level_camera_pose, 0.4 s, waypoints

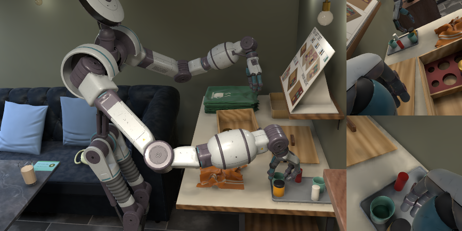R 369 924 1219, -25 96 11, 94 21 28, 58, tips 22 19 153, 30 97 155, 6 98 154. L 387 771 1854, 0 100 0, -20 0 98, 30, tips 21 -33 153, 30 -83 155, 6 -83 155. Base. Camera 1025, -4 44 90, 100 9 0
R592731555475596511594521528058t500500500i500500500m500500500 L597693714500600500480500598030t500500500i500500500m500500500 B500500500

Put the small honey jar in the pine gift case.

R592741554475596511594521528058 Lm500501500
